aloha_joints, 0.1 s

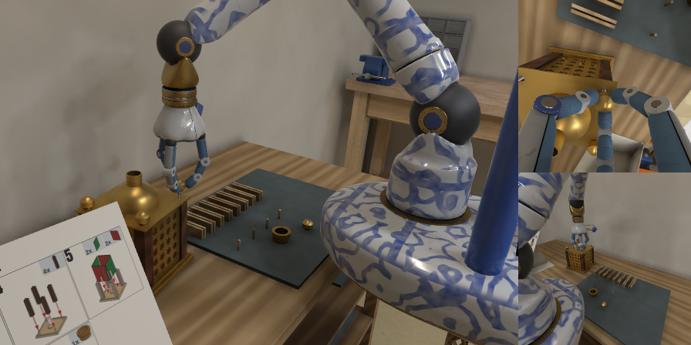R joints 9 38 49 104 -35 54 -113, 464 211 181, 1 0 -100, -98 20 -1, 19, tips 0 -17 146, 15 9 147, -16 10 146. Torso joints 576. Base. Camera -58 820 542, 46 -80 -39, -85 -52 6
[0.155, 0.660, 0.858, 1.822, -0.618, 0.945, -1.964, 0.13, 0.000, -0.017, 0.146, 0.015, 0.009, 0.147, -0.016, 0.010, 0.146, 0.576, 0.000, 0.000, 0.000]

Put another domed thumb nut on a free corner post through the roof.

[0.150, 0.666, 0.852, 1.826, -0.626, 0.935, -1.959, 0.02, 0.000, -0.006, 0.140, -0.001, 0.000, 0.138, 0.000, 0.001, 0.137, 0.576, 0.000, 0.000, 0.000]
